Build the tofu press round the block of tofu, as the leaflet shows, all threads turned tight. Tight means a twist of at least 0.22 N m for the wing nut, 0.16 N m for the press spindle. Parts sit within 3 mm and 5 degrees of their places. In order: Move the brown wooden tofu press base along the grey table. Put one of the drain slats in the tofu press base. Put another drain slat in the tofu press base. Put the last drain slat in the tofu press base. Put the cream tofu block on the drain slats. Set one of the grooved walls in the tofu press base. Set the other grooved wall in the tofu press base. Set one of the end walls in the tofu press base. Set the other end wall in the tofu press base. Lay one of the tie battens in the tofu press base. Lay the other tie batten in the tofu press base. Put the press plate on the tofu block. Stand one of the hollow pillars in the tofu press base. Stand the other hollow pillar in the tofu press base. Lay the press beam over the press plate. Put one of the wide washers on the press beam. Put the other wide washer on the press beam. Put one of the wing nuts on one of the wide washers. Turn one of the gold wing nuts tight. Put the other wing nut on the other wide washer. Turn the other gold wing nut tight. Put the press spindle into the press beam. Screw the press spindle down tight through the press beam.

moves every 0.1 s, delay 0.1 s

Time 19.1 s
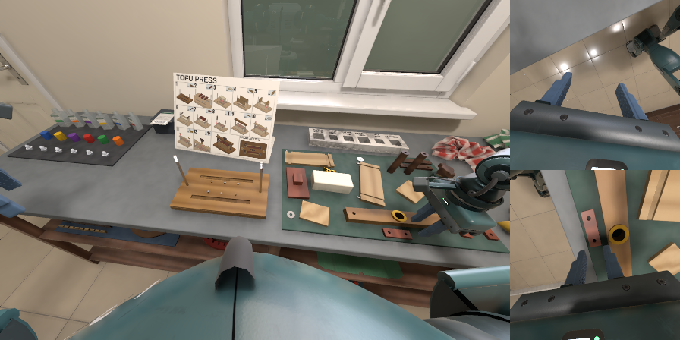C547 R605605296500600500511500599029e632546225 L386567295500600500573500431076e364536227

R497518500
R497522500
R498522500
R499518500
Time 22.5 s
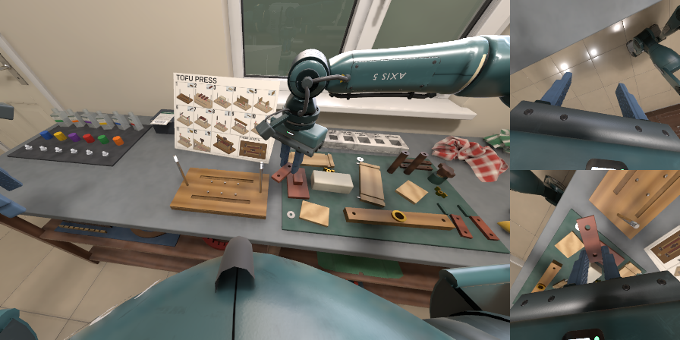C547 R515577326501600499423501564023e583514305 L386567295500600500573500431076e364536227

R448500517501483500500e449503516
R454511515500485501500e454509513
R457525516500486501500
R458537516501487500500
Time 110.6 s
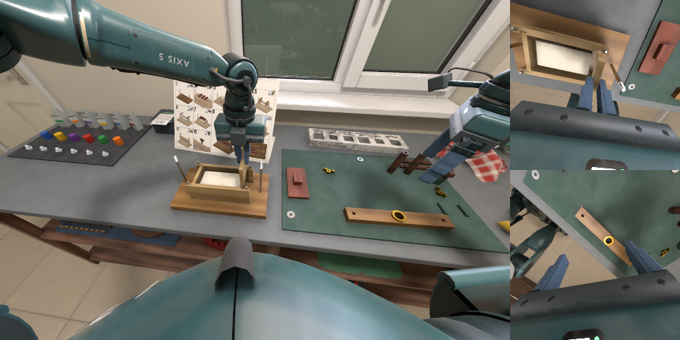C547 R595566310495600500568504573097e632536247 L492580333501600501599499487009e431501296

R513504499500503496500
R504501500500501498500
hold
hold
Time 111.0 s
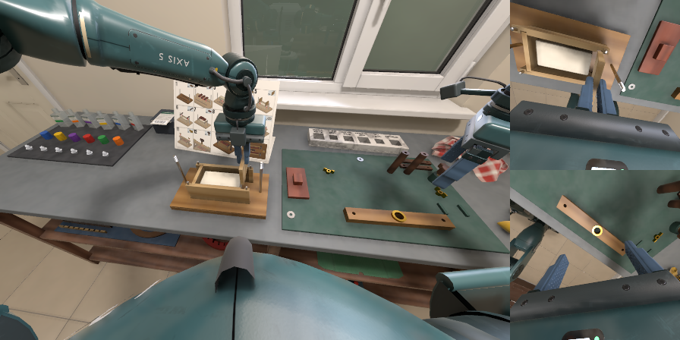C547 R600567310500600500571500570097e632536246 L492580333501600501599499488009e431501296

hold
L500501500498500500500
L501503501495500500500
L501504501494500501500
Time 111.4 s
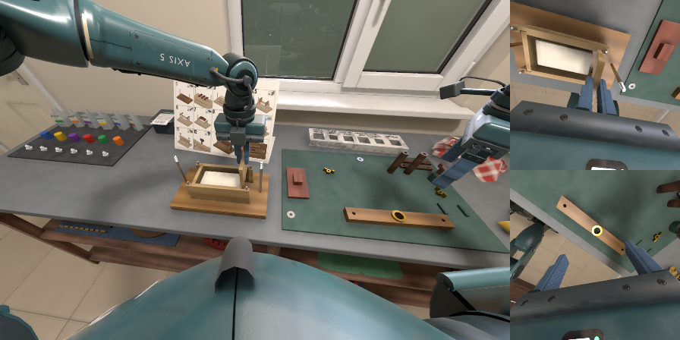C547 R600567310500600500571500570097e632536246 L492580333501600499599499488009e431501296

L501503501494500501500
L501502501494500501500
L501503500495500501500
L501504500497500500500
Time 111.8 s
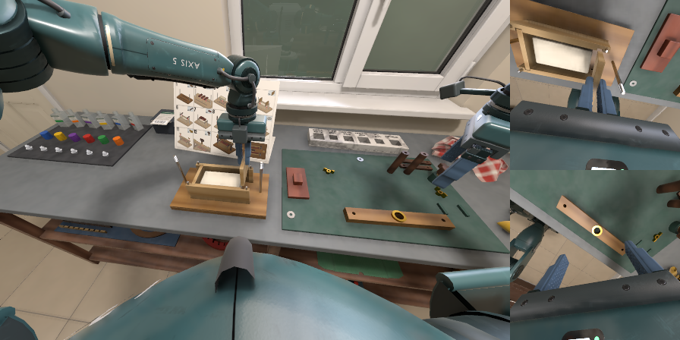C547 R600567310500600500571500570097e632536246 L493582334499599489599500488009e434505298

L500505500
L499504501
L499503501501499500500
L500502500503499500500
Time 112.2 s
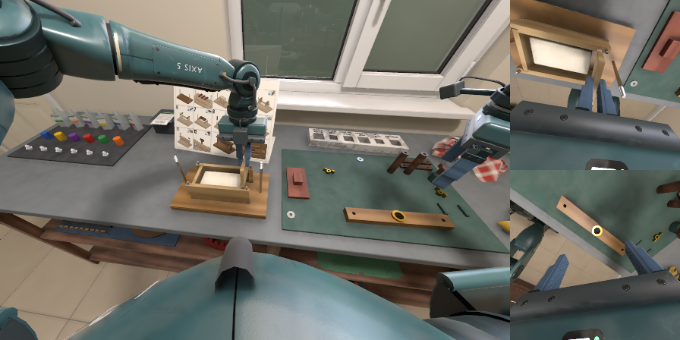C547 R600567310500600500571500570097e632536246 L493584334499599488599499488009e434507299

L500502499504500500500
L500502498504500500500
L500502498504500499500
L500502498504500499500
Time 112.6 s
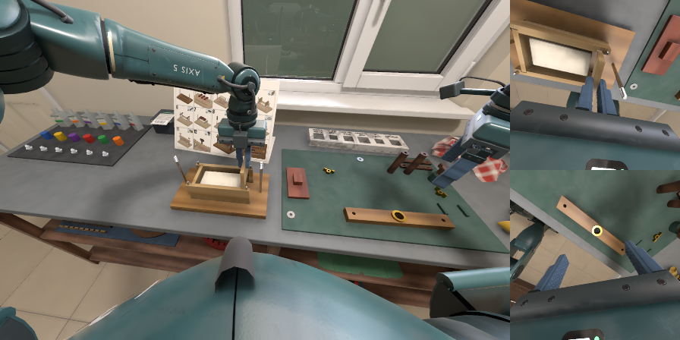C547 R600567310500600500571500570097e632536246 L493585333500600493599500488009e433506298

L500503499503500500500
L500506499
L500500500500500500500
hold
